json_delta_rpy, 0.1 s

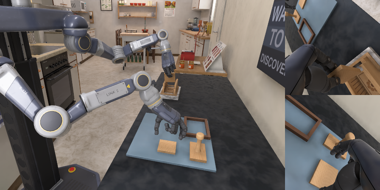R 601 93 66, 0 0 -100, 98 19 0, 78, tips 15 0 125, 24 93 125, 7 93 125, -10 40 66, -21 39 59. L 454 577 158, 28 39 -88, -23 91 33, 5, tips 15 -34 125, 23 -54 126, 6 -55 125, -10 -43 56, -22 -42 50. Camera 751 -496 477, -38 84 -39, 91 42 2

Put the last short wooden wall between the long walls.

{"left": {"position": {"x": 0.0, "y": 0.1, "z": -2.6}, "grip": 0.00}}
